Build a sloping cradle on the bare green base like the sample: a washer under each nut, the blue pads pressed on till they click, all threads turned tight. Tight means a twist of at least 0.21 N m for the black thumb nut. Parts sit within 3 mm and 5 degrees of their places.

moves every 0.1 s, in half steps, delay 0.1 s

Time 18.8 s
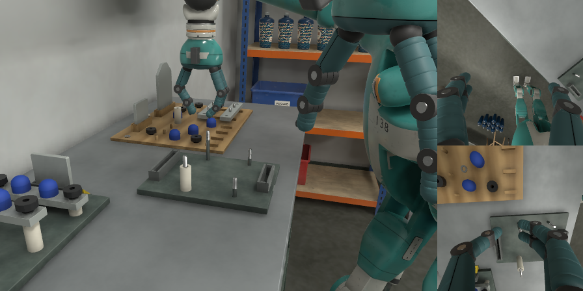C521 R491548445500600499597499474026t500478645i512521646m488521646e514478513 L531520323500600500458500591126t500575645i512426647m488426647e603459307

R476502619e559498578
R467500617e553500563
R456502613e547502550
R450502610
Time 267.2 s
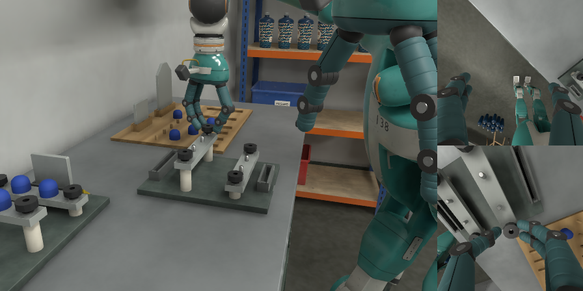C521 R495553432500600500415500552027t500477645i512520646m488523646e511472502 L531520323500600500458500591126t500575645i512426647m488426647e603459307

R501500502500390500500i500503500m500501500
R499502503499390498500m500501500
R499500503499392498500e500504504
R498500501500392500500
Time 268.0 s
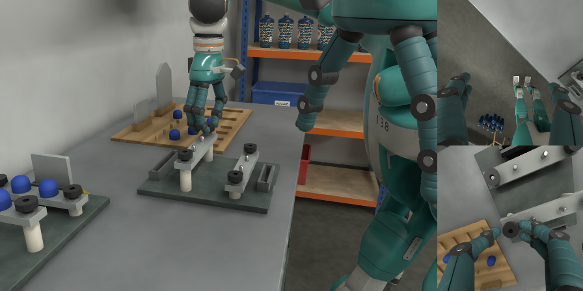C521 R495553433500600500456500410030t500476645i512523646m488523646e510476504 L531520323500600500458500591126t500575645i512426647m488426647e603459307

R497500499499390498500
R498502501500390500500e499506503
R500500500500392500500
R499498498500392500500
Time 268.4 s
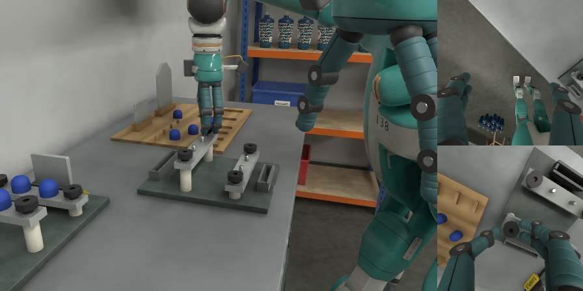C521 R495553433500600500536500407030t500476645i512523646m488523646e510478504 L531520323500600500458500591126t500575645i512426647m488426647e603459307

R499502498500390500500e498504496
R499500498500390500500
R499500498500392500500
R499502498502390499500
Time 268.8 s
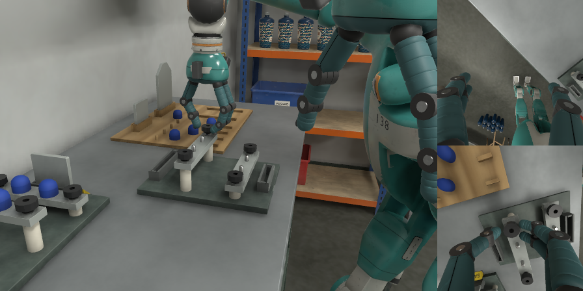C521 R495553432500600500593500463030t500476645i512523646m488523646e510479504 L531520323500600500458500591126t500575645i512426647m488426647e604458307

R499500498500392500500e498502496
R501500497499390498500
R502498499499392498500
R502500499500394500500
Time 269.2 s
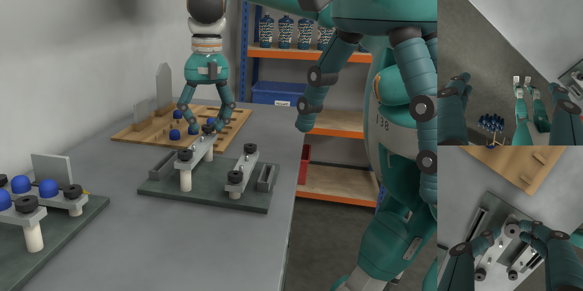C521 R494553432500600500590500544030t500476645i512523646m488523646e509480504 L531520323500600500458500591126t500575645i512426647m488426647e603459307

R502500499500414500500e499500498
R502500499500438500500
R500500500500466500500
hold
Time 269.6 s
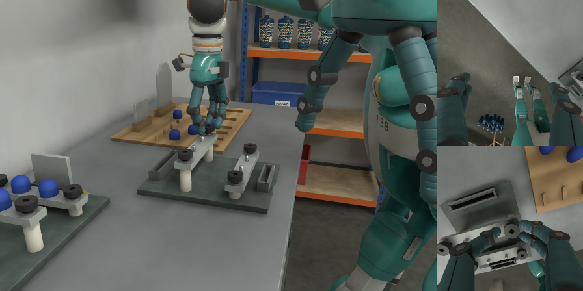C521 R495553432500600500545500589030t500476645i512523646m488523646e509481504 L531520323500600500458500591126t500575645i512426647m488426647e603459307

hold
hold
Rt500505500i500496500m500495500
hold
hold
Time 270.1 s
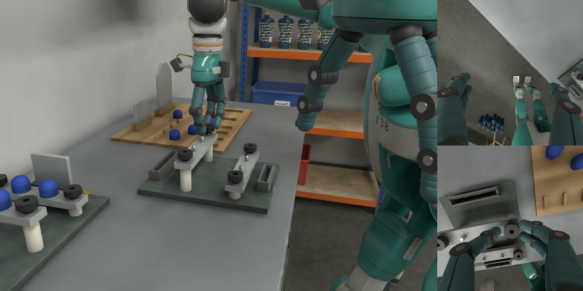C521 R495553432500600500540500592029t500476645i512523646m488523646e509481504 L531520323500600500458500591126t500575645i512426647m488426647e603459307

Rt500505500i500496501m500501500
Rt500500501m500501500
Rt500499500i500496500
Rt500507497i500495498m500493498
Rt500513495i500492497m500489497
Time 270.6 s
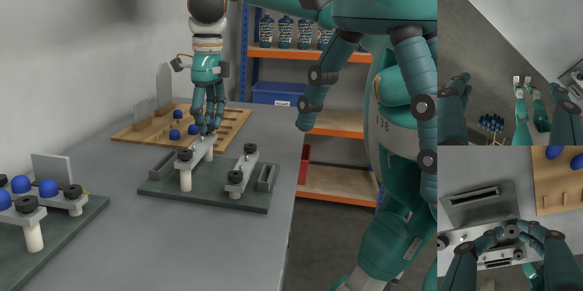C521 R495553432500600500540500592023t500480646i512519647m488521647e509481504 L531520323500600500458500591126t500575645i512426647m488426647e603459307

R499500498500514500500t500511496i500494497m500491497
R500500500500540500500t500511496i500492497m500491497
R500500500500570500500t500513495i500490497m500489497
R498500501500596500500t500514494i500490496m500488496e502492499
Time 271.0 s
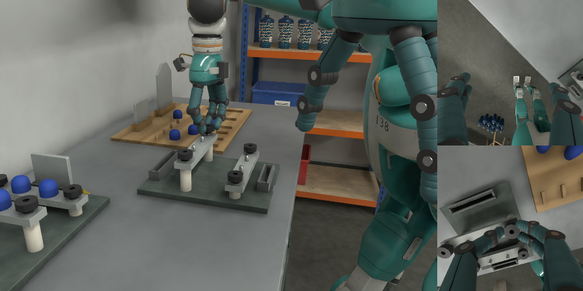C521 R495553432500600500559500581019t500482645i512518646m488519646e509481504 L531520323500600500458500591126t500575645i512426647m488426647e603459307

R498500501500610500500
R500498500501616502500
R500500500501616502500t500513495e502490499
R500498500501616502500t500515494i500489496m500487496
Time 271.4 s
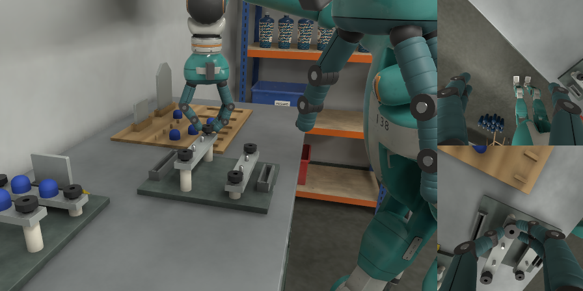C521 R494554433500600500599500512019t500483645i512517646m488519646e509480504 L531520323500600500458500591126t500575645i512426647m488426647e603458307

R500498500500616500500t500517493i500487496m500485495
R500500500498616501500t500519491i500485494m500484494e503494501
R500498500499616503500
R499498498501616502500e502488495
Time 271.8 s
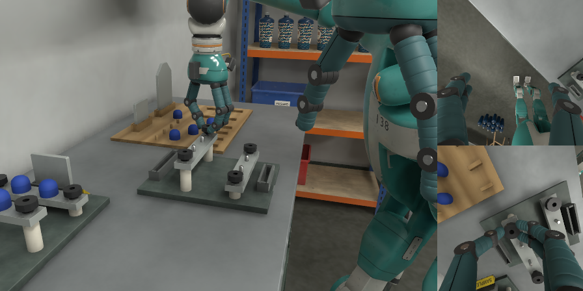C521 R495554433500600500572500431018t500483645i512517646m488519646e510479505 L531520324500600500458500591126t500575645i512426647m488426647e603458307

R499500498501616502500i500486495m500484494
R499498498501616502500
R499498498500616500500e502492499
R499498498500616500500
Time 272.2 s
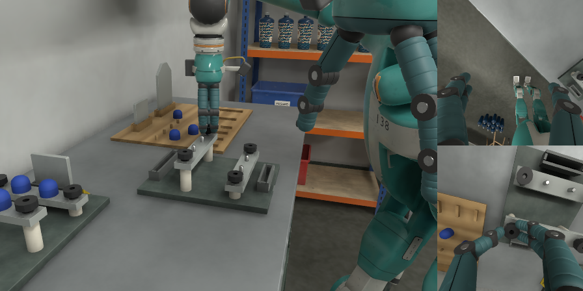C521 R496554433500600500493500400018t500483645i512517646m488519646e510477504 L531520323500600500458500591126t500575645i512426647m488426647e603458307

R499498498501616502500e503486496
R499498498501616502500
R497498499501616502500
R497500499501616502500
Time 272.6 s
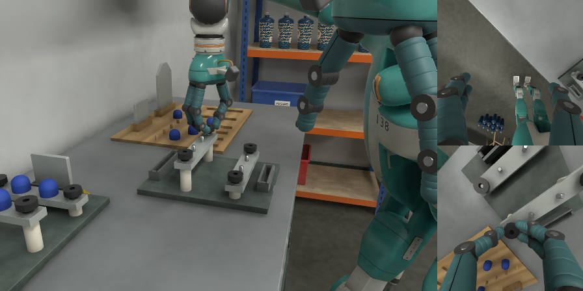C521 R496554433500600500419500442018t500483645i512517646m488519646e510475503 L531520323500600500458500591126t500575645i512426647m488426647e603459307

R497500499501616502500e502488495
R497498499501616502500
R497498499500616500500
R497500499500616500500e502490495
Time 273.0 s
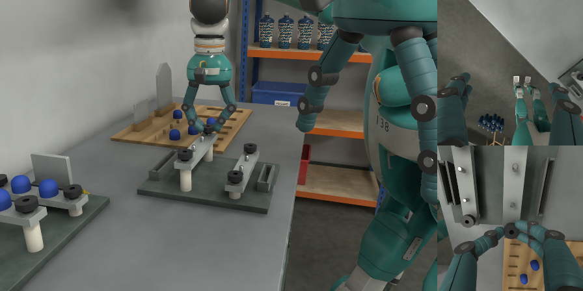C521 R496554432500600500403500525018t500483645i512516646m488519646e511473502 L531520323500600500458500591126t500575645i512426647m488426647e603459307

R497500499501618502500t500517493i500489496m500486495
R497498499501616502500t500518492i500488496m500485495
R498498501500602500500t500517493i500489496m500486495e503490496
R498500501500578500500t500515494i500491497m500487496
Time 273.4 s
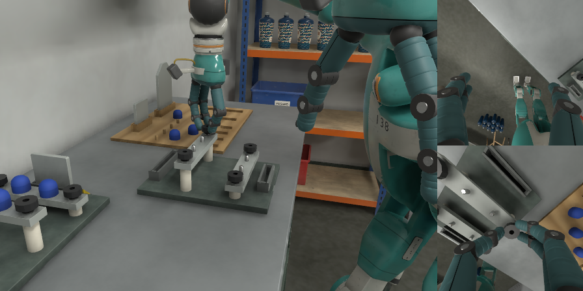C521 R495554432500600500457500590018t500483645i512517646m488519646e511472501 L531520323500600500458500591126t500575645i512426647m488426647e603459307

R500500500500548500500t500513495i500492497m500488496
R500498500500520500500
hold
R500500500500500500500
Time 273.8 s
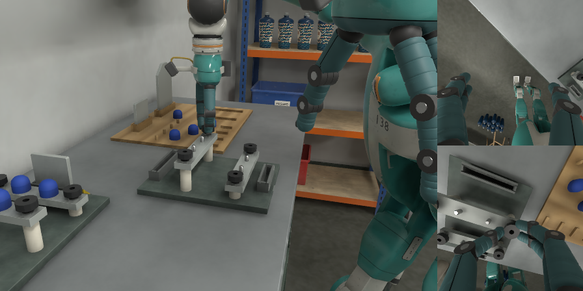C521 R495554432500600500486500599018t500482645i512517646m488519646e511470501 L531520323500600500458500591126t500575645i512426647m488426647e603459307

hold
R500500500500498500500t500507498i500496499m500494498
R502500499500492500500t500499500i500499500m500499500
R502498499500480500500t500499500i500502500m500501500
R500500500500466500500t500497500i500503500m500502500
R500500500500446500500t500497500i500503500m500504500e500500500
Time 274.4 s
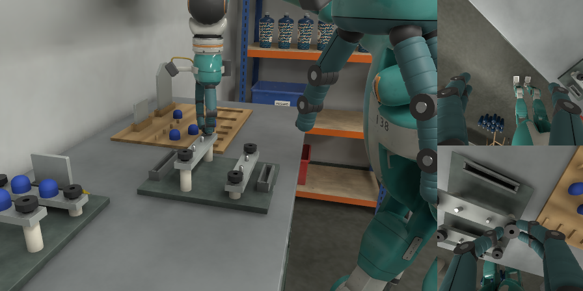C521 R495554432500600500479500598022t500481645i512518647m488520647e511471501 L531520323500600500458500591126t500575645i512426647m488426647e603459307

R501500502500424500500
R503500501500408500500t500497500i500502500m500502500
R501502502499398498500i500502500
R501500502499394498500t500498500i500502500e499506503
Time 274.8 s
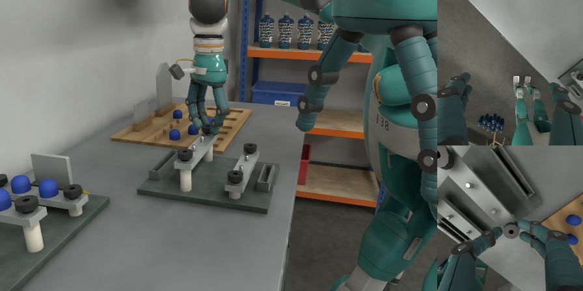C521 R495554432500600500431500573028t500478645i512521646m488524647e511472501 L531520323500600500458500591126t500575645i512426647m488426647e603458307

R501498502500392500500
R501498502500390500500
R499500503500390500500e499506503
R498502501499392498500
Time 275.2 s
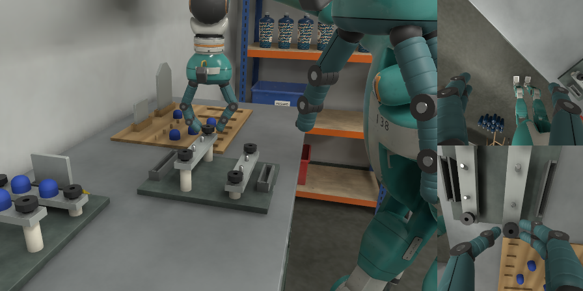C521 R496553432500600500400500499030t500476645i512523647m488524647e511474503 L531520323500600500458500591126t500575645i512426647m488426647e603458307

R498500501499390498500
R499500503500392500500
R499500503500392500500e500504504
R498500501499390498500
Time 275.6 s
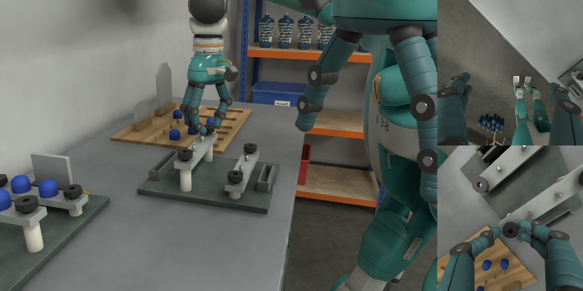C521 R495554433500600500433500426030t500476645i512523647m488524647e510476504 L531520323500600500458500591126t500575645i512426647m488426647e603459307

R497500499500392500500
R498500501500390500500e499502498
R500500500500390500500
R499500498500392500500
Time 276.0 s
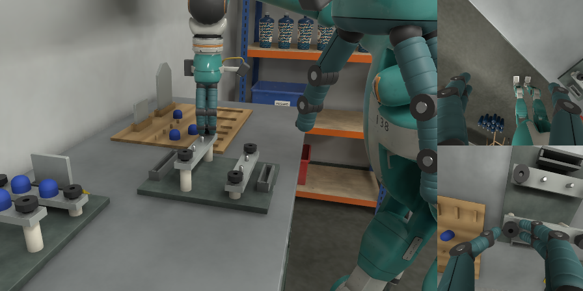C521 R495554433500600500510500400030t500476645i512523647m488524647e510477504 L531520323500600500458500591126t500575645i512426647m488426647e603459307

R497500499500390500500
R497500499499390498500e499504498
R499500498499390498500
R501500497500390500500
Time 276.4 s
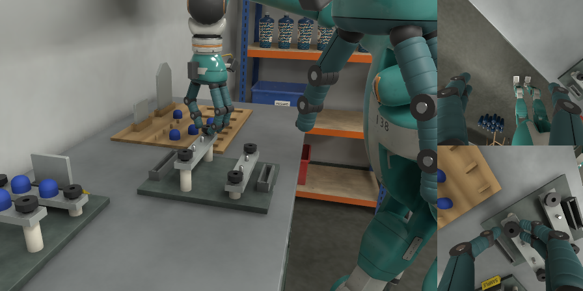C521 R495554433500600500580500440030t500476645i512523647m488524647e510478504 L531520323500600500458500591126t500575645i512426647m488426647e603458307

R499502498500390500500
R499500498500390500500e498502496
R502500499500392500500
R504498498500392500500
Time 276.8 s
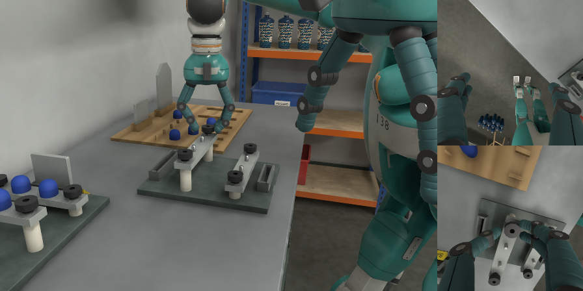C521 R494554432500600500598500519030t500476645i512523647m488524647e509480504 L531520323500600500458500591126t500575645i512426647m488426647e603458307

R502500499500390500500
R499500498500402500500e499502498
R500500500500424500500
R502498499500452500500
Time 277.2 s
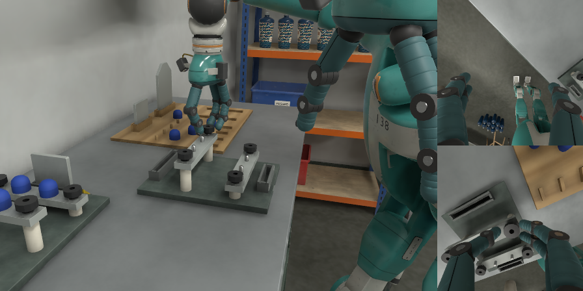C521 R495554432500600500555500583030t500476645i512523647m488524647e509481504 L531520323500600500458500591126t500575645i512426647m488426647e603458307

R500502500
R499500498500496500500
R500500500
hold
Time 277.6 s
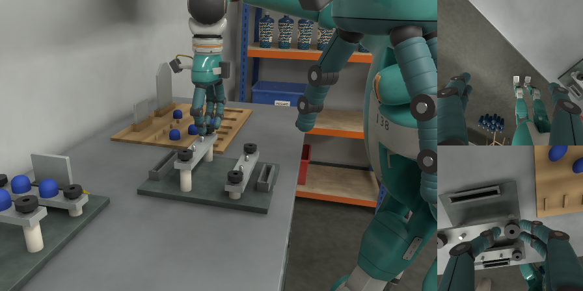C521 R495554432500600500536500593030t500476645i512523647m488524647e509482504 L531520323500600500458500591126t500575645i512426647m488426647e603458307

Rt500505500i500495500m500495500
hold
Rt500505500m500495500
Rt500505500i500495500m500499500
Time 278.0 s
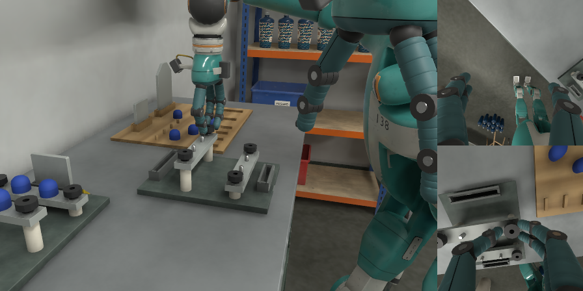C521 R495554432500600500536500593024t500480645i512520647m488521647e509482504 L531520323500600500458500591126t500575645i512426647m488426647e603458307

Rt500503499i500497499m500497499
Rt500511496i500491497m500491497
Rt500517492i500486494m500485494
Rt500514494i500489496m500488496
R500500500500514500500i500489496m500488496
R500498500500540500500
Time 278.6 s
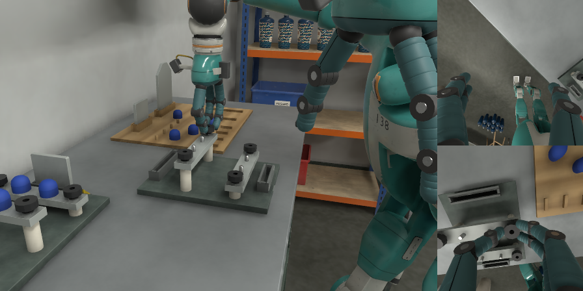C521 R495554432500600500536500593019t500483645i512518646m488519646e509482504 L531520323500600500458500591126t500575645i512426647m488426647e603458307

R500498500500570500500
R498500501500596500500e502490499
R498498501500610500500
R500498500501616502500
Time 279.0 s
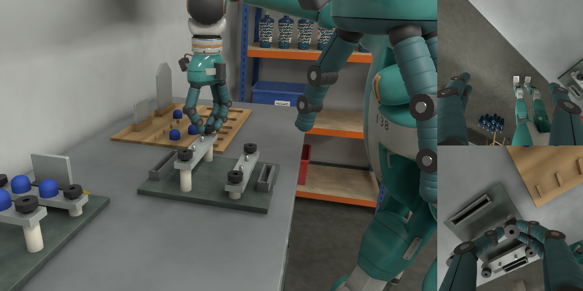C521 R495554432500600500576500564019t500483645i512518646m488519646e509481504 L531520323500600500458500591126t500575645i512426647m488426647e603458307

R500500500501618502500e502492499
R500500500500616500500t500515494i500488496m500487496
R500498500498616501500t500517493i500487495m500486495
R500500500501618502500t500519492i500485495m500484495e502490499
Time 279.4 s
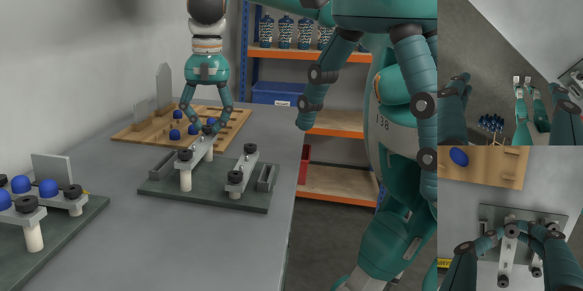C521 R495554433500600500598500483018t500483645i512518646m488519646e509479504 L531520324500600500458500591126t500575645i512426647m488426647e603458307

R500500500501618502500t500520491m500483494
R499498498500616500500
R499498498498618501500m500484494e503492501
R499500498501616502500
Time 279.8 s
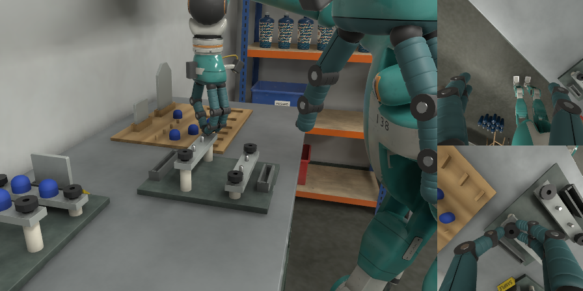C521 R495554433501600500549500413018t500483645i512517646m488518646e510478504 L531520323500600500458500591126t500575645i512426647m488426647e603458307

R499500498501618502500e502488495
R499498498501618502500
R499498498501618502500
R499500498500616500500e502488495
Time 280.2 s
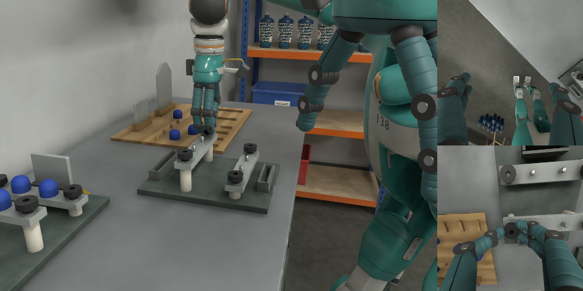C521 R496554433500600500463500407018t500483645i512517646m488518646e510476504 L531520323500600500458500591126t500575645i512426647m488426647e603458307

R499500498498618501500
R499498498501618502500
R497500499501618502500t500517492i500487495m500486495
R497500499500616500500t500514495i500490497m500489497e501492493
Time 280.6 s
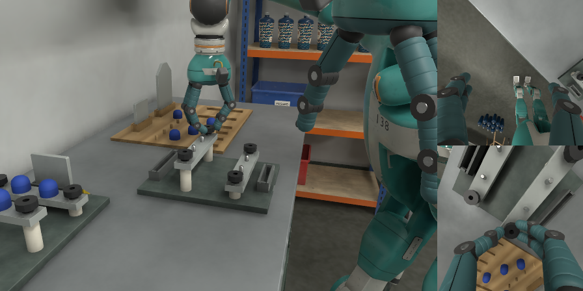C521 R496554432500600500405500470018t500483645i512517646m488518646e511474503 L531520323500600500458500591126t500575645i512426647m488426647e603458307

R497498499500616500500t500515494i500490496m500488496
R497500499500616500500t500517493i500488496m500486496e502490495
R499500498500616500500t500514494i500490496m500489496
R499500498501618502500i500491497e502486490
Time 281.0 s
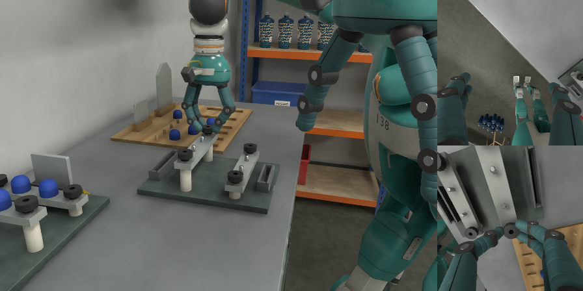C521 R495554432500600500416500554018t500482645i512517646m488518646e511473502 L531520323500600500458500591126t500575645i512426647m488426647e603458307

R499500498500604500500
R499500498500580500500t500515494i500490497m500488496
R500500500500550500500t500514495m500488496
R500500500500520500500
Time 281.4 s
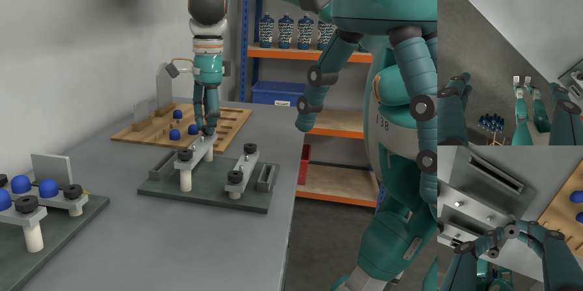C521 R495554432500600500476500597018t500483645i512517646m488519646e511471501 L531520323500600500458500591126t500575645i512426647m488426647e603459307

Rt500515494i500489496m500487496
Rt500514494i500490496m500488496
R500500500500500500500
R500500500500498500500t500507497i500495498m500494498
R502500499500492500500t500500501i500500501m500499500
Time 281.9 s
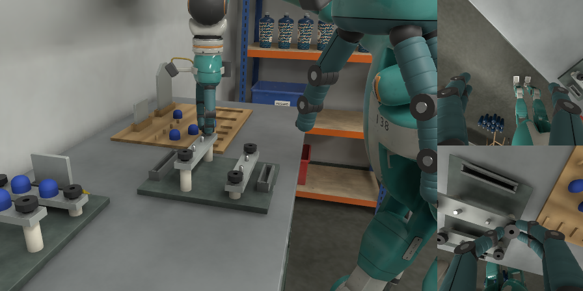C521 R495554432500600500485500599018t500483645i512517646m488519646e511471501 L531520323500600500458500591126t500575645i512426647m488426647e603458307

R502500499500480500500t500498500i500501500m500501500
R500500500500466500500t500497500i500502500m500503500
R500500500500446500500t500497499i500503499m500504499
R500500500500424500500t500497500i500503500m500504500e499502498
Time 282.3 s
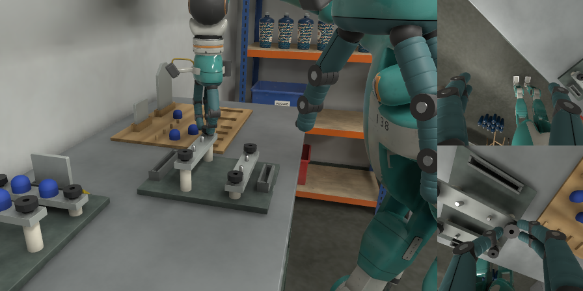C521 R495554432500600500465500594024t500480645i512520647m488521647e511471501 L531520323500600500458500591126t500575645i512426647m488426647e603458307

R501500502500410500500t500497500i500503500m500502500
R503500501499400498500
R501500502499394498500t500498500e499508507
R499500503500390500500i500501500
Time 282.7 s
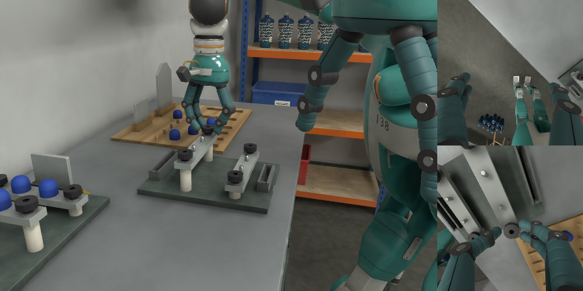C521 R496554432500600500413500549029t500477645i512523647m488524646e511473502 L531520323500600500458500591126t500575645i512426647m488426647e603459307

R501500502500390500500
R501500502500390500500e499506503
R499500503500392500500
R498498501499390498500
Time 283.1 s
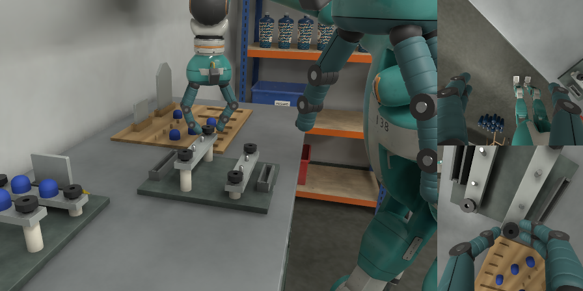C521 R496554432500600500405500468031t500476645i512523647m488524646e510474503 L531520323500600500458500591126t500575645i512426647m488426647e603459307

R498500501499390498500e499508503
R498502501500390500500
R498500501500392500500
R498502501502392499500e497506499
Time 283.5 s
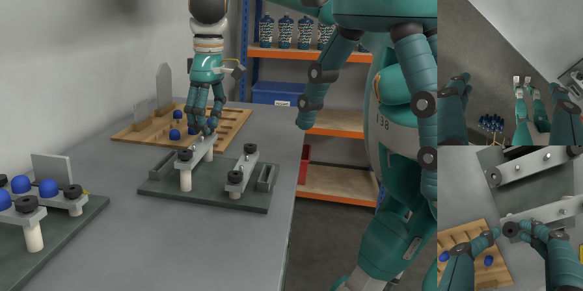C521 R495554433500600500460500408031t500476645i512523647m488524646e510476504 L531520323500600500458500591126t500575645i512426647m488426647e604458307

R497498499500390500500
R500500500499390498500
R498500501499390498500e500504504
R497500499500390500500
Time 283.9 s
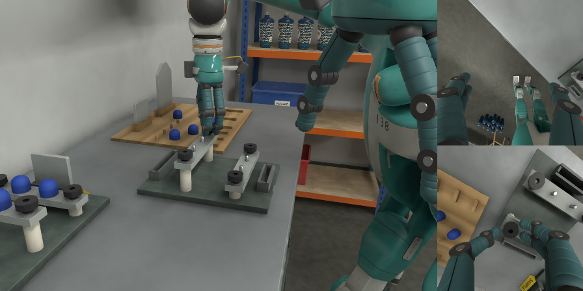C521 R495554433501600500540500408031t500476645i512523647m488524646e510478504 L531520323500600500458500591126t500575645i512426647m488426647e603459307

R499500498500390500500
R499500498500390500500e499506503
R499500498500392500500
R501500497500390500500
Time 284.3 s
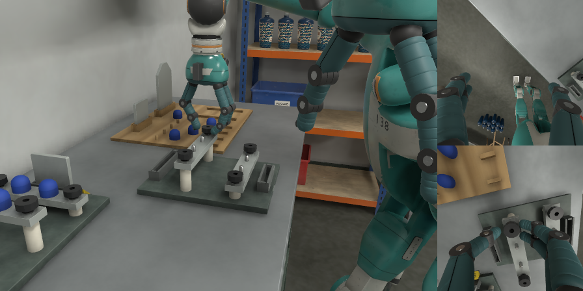C521 R494554432500600500595500469031t500476645i512523647m488524646e509479504 L531520323500600500458500591126t500575645i512426647m488426647e603459307

R501502497499392498500e498502496
R499500498499392498500
R499498498500390500500
R502500499500390500500
